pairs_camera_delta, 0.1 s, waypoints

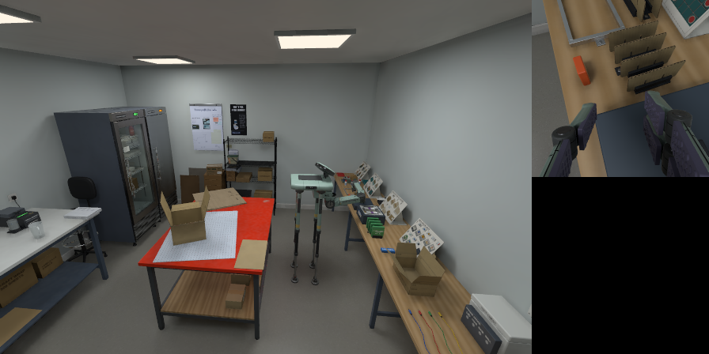R 1217 200 3311, 30 51 80, 89 14 -42, 48. Base. Camera 2255, 0 -94 -33

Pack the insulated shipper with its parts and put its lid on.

position x=-4 y=-8 z=+56 rotation rx=+0.5 ry=-7.7 rz=-2.7
